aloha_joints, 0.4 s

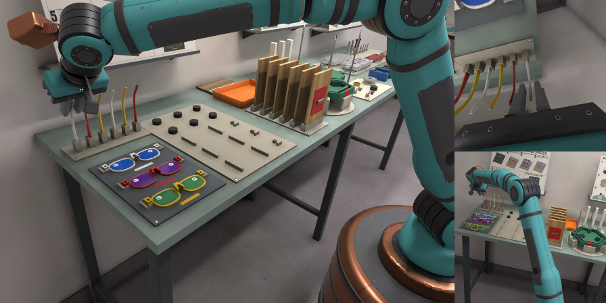R joints -7 28 75 -34 54 62, 1025 18 880, 46 -40 -79, 65 76 0, 18. Camera 669 657 1173, 0 -86 -51, -100 -4 6
[-0.124, 0.489, 1.312, -0.594, 0.946, 1.091, 0.16]

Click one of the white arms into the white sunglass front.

[-0.122, 0.491, 1.317, -0.594, 0.937, 1.089, 0.16]
